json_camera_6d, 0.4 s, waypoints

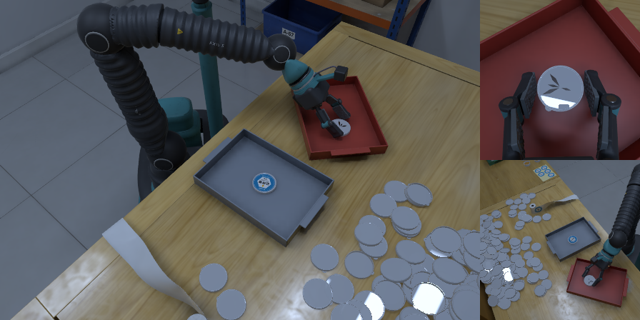R 246 -90 882, 68 65 33, -43 73 -54, 53. Camera 673, -3 -61 -79
{"arm": {"position": [0.246, -0.090, 0.882], "rotation": [0.593, -0.229, -0.772, -0.425, 0.725, -0.541], "gripper": 0.053}}

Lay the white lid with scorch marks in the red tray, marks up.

{"arm": {"position": [0.246, -0.091, 0.882], "rotation": [0.591, -0.228, -0.774, -0.428, 0.725, -0.540], "gripper": 0.072}}
